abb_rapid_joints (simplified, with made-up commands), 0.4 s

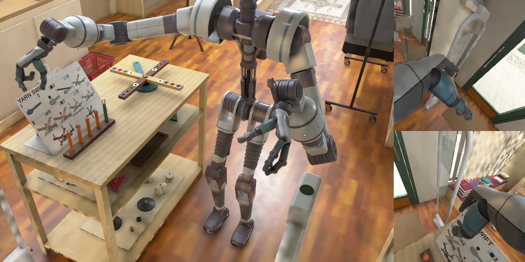R joints 42 68 -13 94 49 -80 58, 689 -651 337, 20 17 -97, 70 -72 1, 32, tips 21 22 153, 22 94 154, 9 54 92. L joints 27 31 7 136 18 -97 95, 619 340 384, 70 -44 -56, -48 -87 10, 119, tips 21 14 152, 30 -130 154, 6 -130 154. Torso joints 562. Base. Camera 1511 679 1182, -67 -42 -61, -54 84 1
T_ROB_R: MoveAbsJ [42.2,68.4,-12.8,94.4,49.4,-79.8,57.8], v10, fine, tool0;
T_ROB_R: g_MoveTo 31.6;
T_ROB_R: Set_thumb [21.2,22.2,152.9];
T_ROB_R: Set_index [21.7,94.1,154.4];
T_ROB_R: Set_middle [8.9,54.4,92.3];
T_ROB_L: MoveAbsJ [27.3,31.1,6.5,136.3,18.4,-96.6,95.3], v10, fine, tool0;
T_ROB_L: g_MoveTo 119.0;
T_ROB_L: Set_thumb [21.4,13.6,151.9];
T_ROB_L: Set_index [29.9,-129.6,153.6];
T_ROB_L: Set_middle [5.8,-130.1,154.5];
Set_torso [561.6];
Set_base [0.0,0.0,0.0];

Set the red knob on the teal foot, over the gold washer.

T_ROB_R: MoveAbsJ [24.4,79.0,-2.7,92.4,62.6,-64.5,56.4], v200, fine, tool0;
T_ROB_R: g_MoveTo 32.1;
T_ROB_R: Set_thumb [21.0,21.9,152.9];
T_ROB_R: Set_index [20.9,94.4,154.4];
T_ROB_R: Set_middle [8.9,54.4,92.4];
T_ROB_L: MoveAbsJ [27.0,31.1,6.3,136.2,18.1,-96.6,95.3], v10, fine, tool0;
T_ROB_L: Set_thumb [21.3,13.5,151.9];
Set_torso [562.6];
Set_base [0.1,0.0,0.0];
